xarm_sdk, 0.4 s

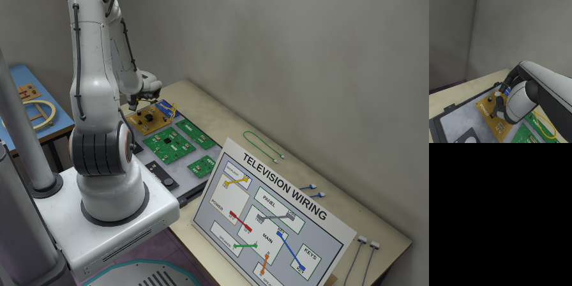R 382 449 113, 1 28 -96, 85 50 16, 2, tips 24 49 155, 26 81 157, 9 64 89, -14 61 79, -32 59 72. Base. Camera -142 -636 967, 47 57 -67, 77 -64 0
arm.set_servo_cartesian([381.6, 448.9, 113.1, 170.7, -13.5, 122.8])
arm.set_gripper_position(12)
arm.move_thumb(24.3, 49.0, 154.6)
arm.move_index(25.6, 80.8, 157.4)
arm.move_middle(9.1, 63.8, 88.9)
arm.move_ring(-14.4, 60.9, 79.5)
arm.move_little(-31.7, 59.0, 72.3)
base.move(0.0, 0.0, 0.0)

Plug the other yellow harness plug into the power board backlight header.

arm.set_servo_cartesian([398.5, 465.6, 135.3, 163.0, 8.1, 140.4])
arm.set_gripper_position(0)
arm.move_thumb(26.3, 62.2, 148.4)
arm.move_index(28.7, 67.6, 150.2)
arm.move_middle(9.1, 63.9, 88.8)
arm.move_ring(-14.5, 61.0, 79.1)
arm.move_little(-31.1, 59.0, 72.4)
